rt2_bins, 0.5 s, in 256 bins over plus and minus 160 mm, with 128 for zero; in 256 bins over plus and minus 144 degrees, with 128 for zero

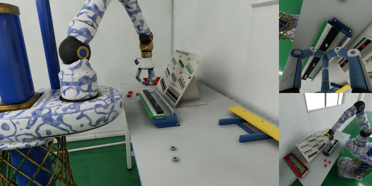R 384 271 115, 0 -1 -100, 100 -1 0, 12, tips 0 -14 132, 12 7 132, -12 7 132. Base. Camera 165 -772 406, 16 94 -30, 98 -18 -4

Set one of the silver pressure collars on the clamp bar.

0 128 133 123 128 128 128 255 128 128 128 128 128 128 128 128 128 128 128 128
